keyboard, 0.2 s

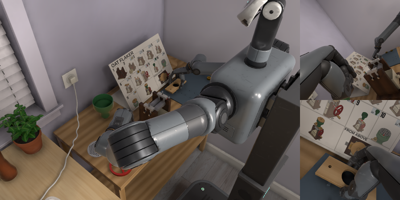R 158 1058 1233, -16 97 -20, -78 0 63, 53, tips 16 12 124, 27 81 125, 6 81 125, -13 41 58. L -82 830 740, 17 77 62, -19 64 -74, 0, tips 23 -44 80, 24 -48 124, 6 -44 75, -13 -40 67. Base. Camera 1090, 0 69 72, 100 0 0

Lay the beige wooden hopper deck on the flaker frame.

R> r25 s3 x15
